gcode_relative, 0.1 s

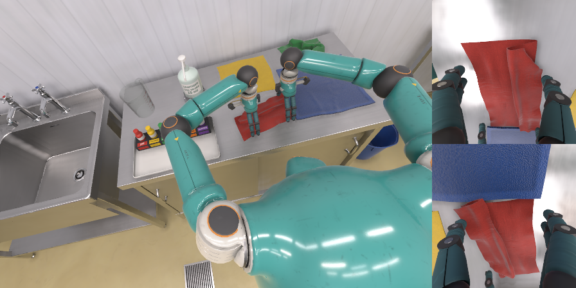R 509 -98 935, -1 0 -100, -100 0 1, 126, tips 0 -75 146, 12 74 147, -12 74 147. L 483 59 934, -1 -1 -100, 100 0 -1, 126, tips 0 75 145, 12 -74 147, -12 -74 147. Base. Camera -52 177 1665, 53 6 -85, -18 -97 -18

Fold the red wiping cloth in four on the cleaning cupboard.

T1 G91 G1 X-0.6 Y-0.3 Z0.0
T1 M100 (thumb) 0.0 2.0 0.0
T1 M100 (index) 0.0 -2.0 0.0
T1 M100 (middle) 0.0 -2.4 0.2
T2 G91 G1 X-0.9 Y0.4 Z-0.1
T2 M100 (thumb) 0.0 -1.5 0.2
T2 M100 (index) 0.0 2.0 0.0
T2 M100 (middle) 0.0 2.5 -0.3
